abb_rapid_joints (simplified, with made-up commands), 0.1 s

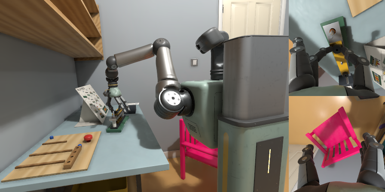R joints -18 141 18 97 -74 46 30, 485 -430 134, 0 0 -100, 0 100 0, 126, tips 0 -75 145, 23 74 147, 0 74 147, -23 74 147. L joints 144 -15 112 112 63 46 42, 417 444 120, 0 0 -100, 64 77 0, 20, tips 0 20 145, 23 -90 139, 0 -18 146, -23 -87 140. Torso joints 446. Base. Camera -491 492 338, 95 -26 -15, -27 -96 -6
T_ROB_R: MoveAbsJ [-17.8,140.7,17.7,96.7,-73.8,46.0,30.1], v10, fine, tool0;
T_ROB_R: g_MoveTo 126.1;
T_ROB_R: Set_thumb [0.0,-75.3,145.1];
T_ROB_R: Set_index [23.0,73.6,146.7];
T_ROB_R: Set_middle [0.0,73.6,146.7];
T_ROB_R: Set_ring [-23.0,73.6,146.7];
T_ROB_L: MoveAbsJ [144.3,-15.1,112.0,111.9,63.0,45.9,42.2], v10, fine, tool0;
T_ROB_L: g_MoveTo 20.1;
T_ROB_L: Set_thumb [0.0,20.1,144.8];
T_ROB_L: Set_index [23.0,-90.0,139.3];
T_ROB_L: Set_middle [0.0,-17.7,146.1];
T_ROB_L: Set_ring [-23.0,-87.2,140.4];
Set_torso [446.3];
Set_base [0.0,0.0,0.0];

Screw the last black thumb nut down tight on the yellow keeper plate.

T_ROB_R: MoveAbsJ [-17.7,140.7,17.7,96.7,-73.9,46.0,30.0], v10, fine, tool0;
T_ROB_L: MoveAbsJ [142.2,-15.7,109.2,111.4,66.7,44.9,15.9], v150, fine, tool0;
T_ROB_L: g_MoveTo 5.5;
T_ROB_L: Set_thumb [0.0,16.0,143.7];
T_ROB_L: Set_index [23.0,-92.0,137.3];
T_ROB_L: Set_middle [0.0,-11.6,144.1];
T_ROB_L: Set_ring [-23.0,-84.2,142.4];
